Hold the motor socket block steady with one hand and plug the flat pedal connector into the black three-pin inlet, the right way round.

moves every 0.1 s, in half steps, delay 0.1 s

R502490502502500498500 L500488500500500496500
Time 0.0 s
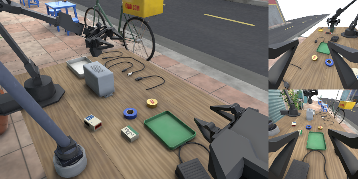C532 R549592366447524582583493555066 L484572463587511452451504413066

R504492506506498492500 L502490490506506496500
R510496510509496482500 L503492472514514495500
R513502519515492469500 L506498450524528493500
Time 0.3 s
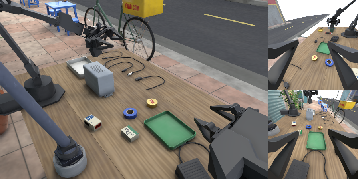C532 R549592366447524582582490556066 L484572462586512450449506414066

R517508523518488459500 L507504432532538491500
R519512527522484449500 L505514420538548492500
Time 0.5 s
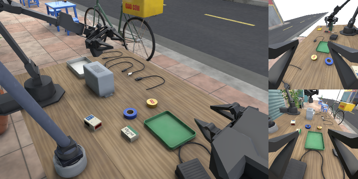C532 R550593367448525581580482557066 L484573458583514445444511418066

R523516529525480443500 L502524410542554490500
R525520533527478439500 L498530406544560490500
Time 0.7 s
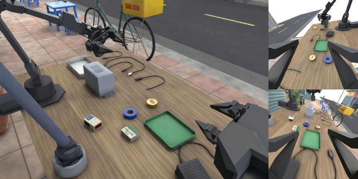C532 R551594369448528581574467559066 L484575452575519437434520428066

R524522535527476437500 L494534406547562488500
R526522535527476437500 L488536409547562486500
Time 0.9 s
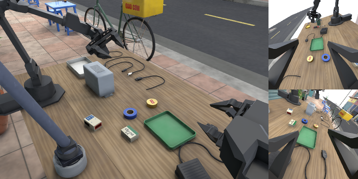C532 R553597371447531579563451561066 L484579444564526428424530443066

R526522535527474437500 L484538415545564484500
R526520535527474437500 L479540423543564484500
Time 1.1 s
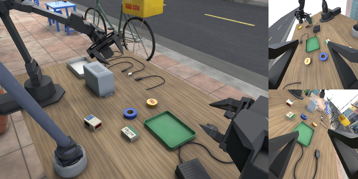C532 R555599373448535578548437561066 L483583437552534422416539461066

R526520535527472437500 L477542429541566484500
R527520533527470437500 L475544435541566484500
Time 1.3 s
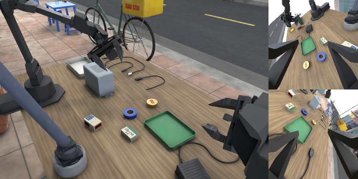C532 R557602376448538576531425559066 L481587431539542418413545482066

R527522533527470437500 L475546439539566484500
R527522533527468439500 L472546443539568484500
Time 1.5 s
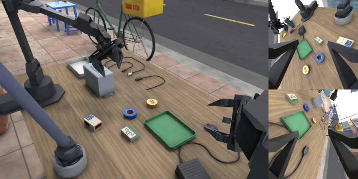C532 R558604378448542575512417555066 L479591426526550418413549503066

R524522535527466439500 L472548447537568482500
R524520535527466441500 L472548453535568481500
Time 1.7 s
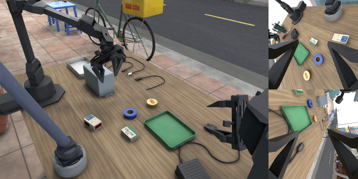C532 R560607380449545573493413549066 L476596421512559420417551524066

R524520537527464441500 L474548459535568481500
R526522537527464441500 L474546465535568483500
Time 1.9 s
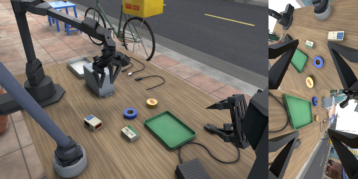C532 R562609383449548572474412541066 L473601417500566425426551545066

R526522535527462441500 L473546467533570483500
R526522535526460443500 L475544471533570483500
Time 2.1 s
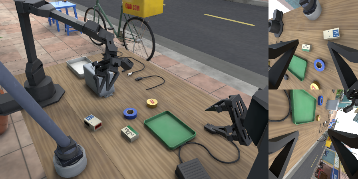C532 R564612385450551570456416531066 L471606415489573433438548562066

R526520535526460443500 L479544473531570483500
R524520537526460443500 L485542477531570483500
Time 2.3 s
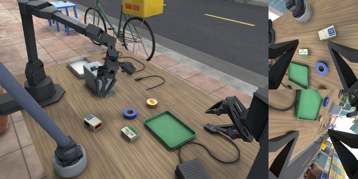C532 R566614387451555568440422519066 L469610412480579443454544577066

R524518537526458445500 L487540479531570485500
R524518537524456445500 L491536482531570485500
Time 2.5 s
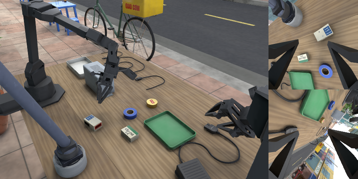C532 R567617390452557566427432506066 L467614411473585455472538588066

R524518539524456445500 L495532482531570485500
R524520539524456447500 L499530484531570485500
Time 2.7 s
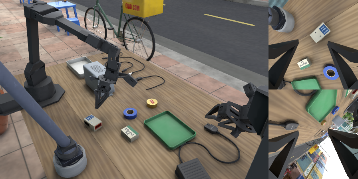C532 R569619392452560564418444492066 L466618409468589468491531595066

R524520539524454447500 L501526484529566487500
R524520537524454451500 L505522484527562487500
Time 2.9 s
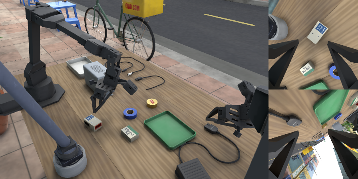C532 R571622395453563561413457477066 L465621408466592483511522597066

R524516535522456453500 L507516486524556489500
R525514533520460457500 L509510486523548489500
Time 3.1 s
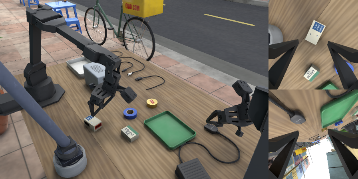C532 R572624397454566559412471463066 L465624407466594495528515595066

R521510531518462461500 L509506486518542491500
R519506529517466467500 L509502488514534493500
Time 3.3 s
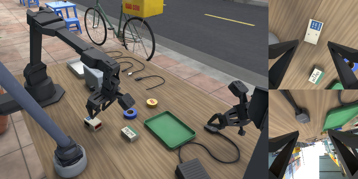C532 R574627399455568557414483452066 L465626406468595506541508591066

R515502525515470471500 L508500490512528493500
R513498521513476477500 L508496492508520494500
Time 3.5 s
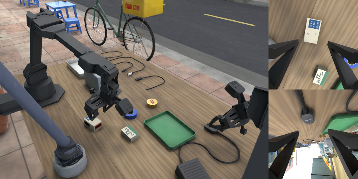C532 R575628400455570556418493443066 L465627405470595513550504587066

R511496519511480480500
R509494516509486486500
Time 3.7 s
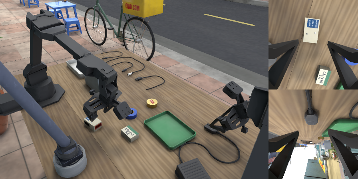C532 R576629401456571555422499438066 L465627405472594517554501584066

hold
hold
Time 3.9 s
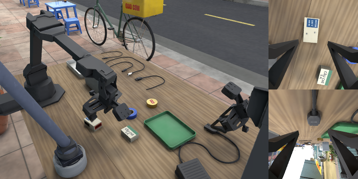C532 R577630402457572554424503435066 L465627405472594518555500583066

hold
R502488508504498496488 L504492496
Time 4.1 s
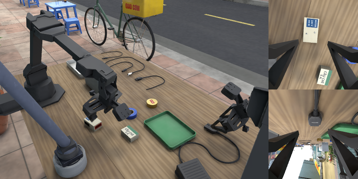C532 R577630402457572554424503435066 L465627405472594518555500583066

R500502508502500498500 L498506496498496498500
R496518506500504500500 L492524496498492498500
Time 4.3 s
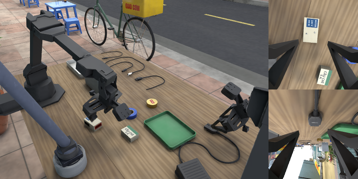C532 R577630402457572554425504434056 L465627405472594518555500583066

R494530506498508502500 L486538495500488500500
R490534506498508502492 L484544497500488500488
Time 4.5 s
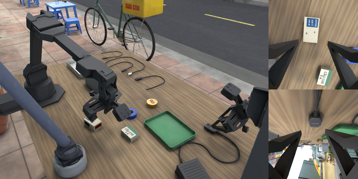C532 R577632402457573554424503435054 L465629405472594517553500585066

R490530506498508502500 L486540495500488500500
R490522506 L488532495
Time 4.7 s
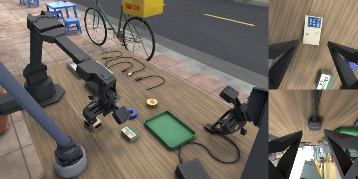C532 R576635402458573554422502437046 L463633405471594517550500587060

R494512504500504500500 L492518496498494500500
hold
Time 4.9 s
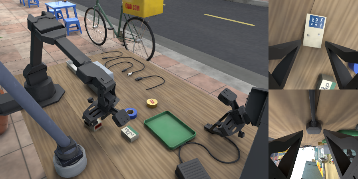C532 R575638403458573554422501438046 L462636405471594516548500588054

L498500498
R500494504502500500460 L500498498500500498460
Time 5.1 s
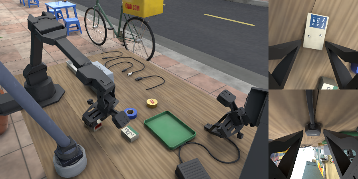C532 R575638402459573554421501438046 L462637405470594516547500588054

R500492504502500500460 L500498498500500498460
R500492504502500500460 L500496498500500498460
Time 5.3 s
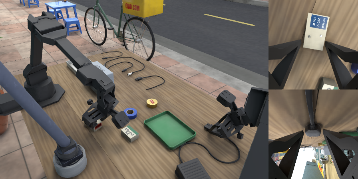C532 R575639402459574554421501438035 L462637405470594516547500588047

L500496498498500498460
L500496498498500498490
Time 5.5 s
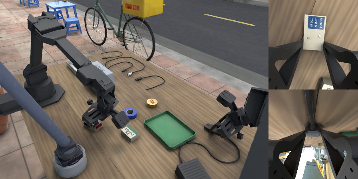C532 R575639402459574554421501438033 L462637405470594516547500588040

L500496498498500498490
L500496498498500498490
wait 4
R486458505504498498500 L504474502498484498500
R474424505504494496500 L506454508496466496500
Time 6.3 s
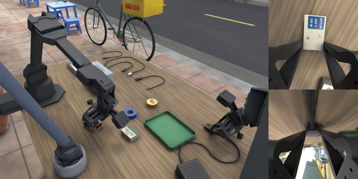C532 R575639402459574554421501438033 L462637405470594516547500588039

R458380508506492496500 L506446510496448494500
R447340514510488494500 L505444512494440492500
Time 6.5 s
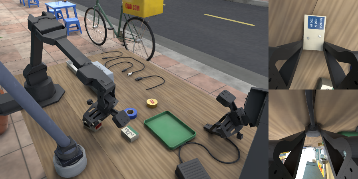C532 R573636402458574552422499438033 L462636405468594514538499593039

R437318511512486495500 L501456512494436494500
R430306509510486494500 L497466512492436494500
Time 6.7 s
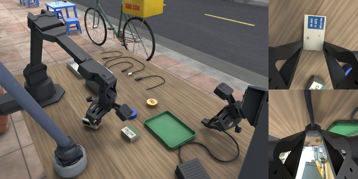C532 R569626402456574552423499436033 L462633407467594508521499598039

R422300507510484494500 L497472512492434494500
R412302502510484494500 L495476512494434494500
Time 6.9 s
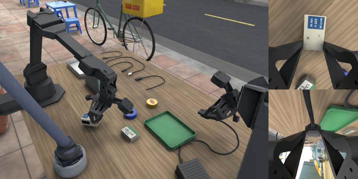C532 R563613403455573550425500433033 L461632408467594502503499600039

R390322499510478494500 L496478510494434496500
R368346498510476494500 L494478510494434496500
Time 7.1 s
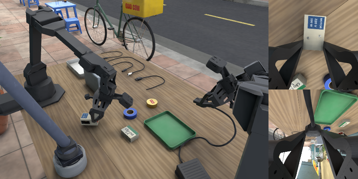C532 R556600403453573549428500430033 L461632409467594495484499599039

R346374499508470496500 L492480510494434494500
R330394499508468496500 L492480510494434494500
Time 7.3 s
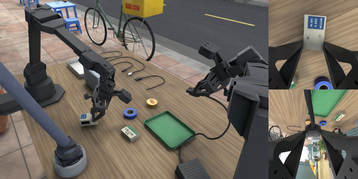C532 R546591403450574546433501426033 L459632410468594489465499594039

R324410498508468498500 L490482510494434494500
R322428496508468498500 L489482512494434494500
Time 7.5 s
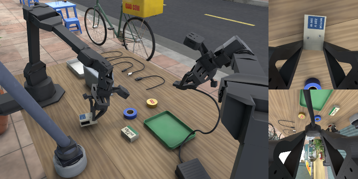C532 R533586403446574541440500420033 L458632412471594483448499586039

R324464490506468500500 L489484512494434494500
R327502482506466500500 L490484510494434494500
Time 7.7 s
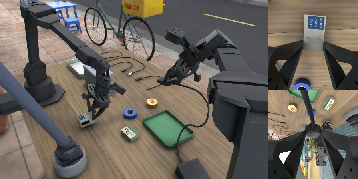C532 R518583403443574536447500415033 L457632413475594478433500574039

R337540475506466502500 L488488507496434496500
R347576467504466502500 L486490505496434496500
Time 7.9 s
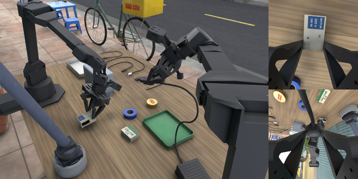C532 R504584401440574531456501410033 L456632414480594474420500561039

R361602470502470502500 L486496505496436496500
R373616476500474502500 L486500503496438494500
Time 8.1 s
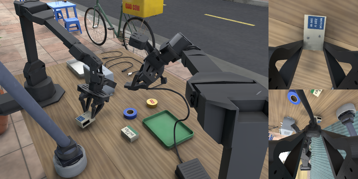C532 R492591399437574525465502406033 L454633414484594471410499544039

R394626491500482502500 L488506503496446494500
R418630508500490502500 L490510502496458494500
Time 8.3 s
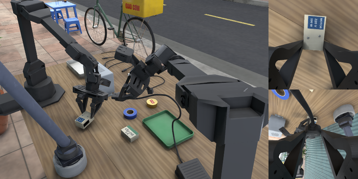C532 R482601397435574520473502404033 L452634415490594468404499528039

R441620525502496502500 L492510500496476496500
R454606536504500502500 L496506500498488498500
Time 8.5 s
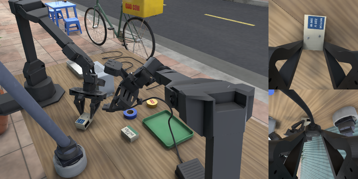C532 R476613397435574517476502403033 L451636415494594467401500517039

R458586534504502504500 L496506502500496500500
R459568532 L496508504502500500500
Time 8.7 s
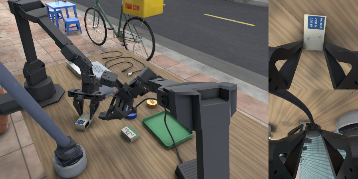C532 R473623399435574517477502403033 L451636415495594466401500514039

R461546526 L496508504
R465530522
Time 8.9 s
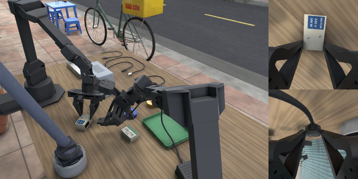C532 R470629401434573517476502403033 L451637415495594466401500514039

R475512519
hold
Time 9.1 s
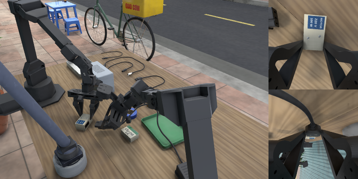C532 R468633402434573517476502403033 L451637415495594466401500514039

hold
hold
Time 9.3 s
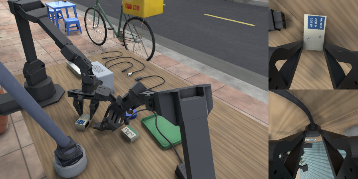C532 R467634402434573517476502403033 L451637415495594466401500514039

hold
hold
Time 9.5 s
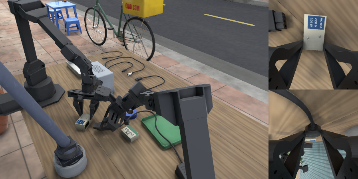C532 R467634402434573517476502403033 L451637415495594466401500514039

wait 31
L494508504502502502500
hold
hold
hold
hold
hold
hold
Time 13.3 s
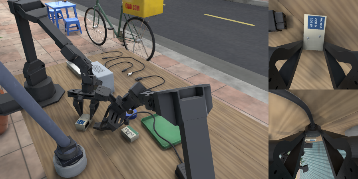C532 R467634403434573518476502403033 L451637415496594466401500513039

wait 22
R488492507502506500500
R482500505500512498500
R474502509500514498500
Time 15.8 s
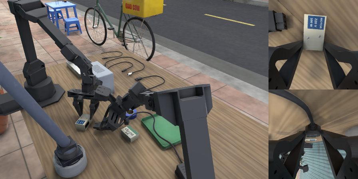C532 R467634403435573519474502403033 L451637415496594466401500513039

R470500511502514498500
R471498513504512500500
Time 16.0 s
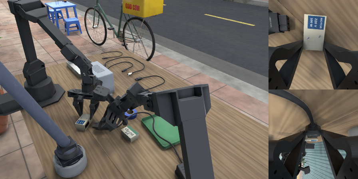C532 R465635403436574521470501404033 L451637415496594466401500513039

R475492517504512500500
R477488515
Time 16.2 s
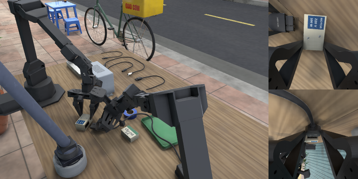C532 R463636404437575523468502405033 L451637415496594466401500513039

R479486513
R481482513
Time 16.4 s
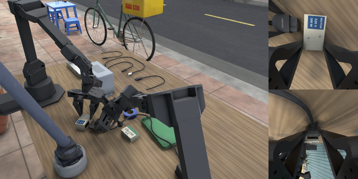C532 R462637404438575524465501406033 L451637415496594466401500513039

R483482511
hold
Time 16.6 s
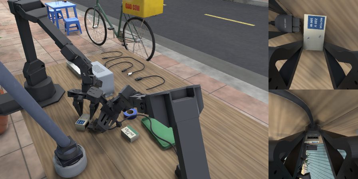C532 R461637404438575524465501406033 L451637415496594466401500513039

hold
hold
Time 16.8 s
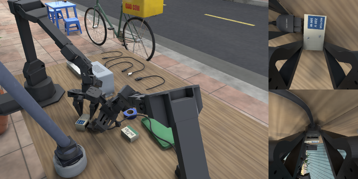C532 R460637405438575524465502406033 L451637415496594466401500513039

hold
hold
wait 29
